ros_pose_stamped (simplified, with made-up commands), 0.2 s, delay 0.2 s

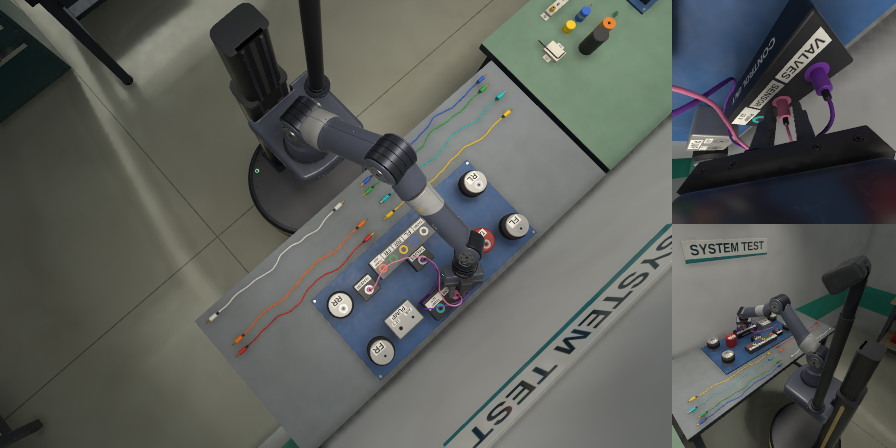R 740 -2 82, 46 -33 -83, 60 80 1, 26. Base. Camera 466 -250 1370, -10 10 -99, 68 73 0
pose: {position: {x: 0.7405, y: -0.0016, z: 0.0822}, orientation: {x: 0.304, y: 0.906, z: -0.088, w: 0.281}}
gripper: {position: 0.0261}
base: {forward: 0.0000, left: 0.0000, turn_left: 0.000}

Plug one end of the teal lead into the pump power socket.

pose: {position: {x: 0.7284, y: 0.0066, z: 0.1100}, orientation: {x: 0.305, y: 0.904, z: -0.086, w: 0.286}}
gripper: {position: 0.0331}
base: {forward: 0.0000, left: 0.0001, turn_left: 0.000}
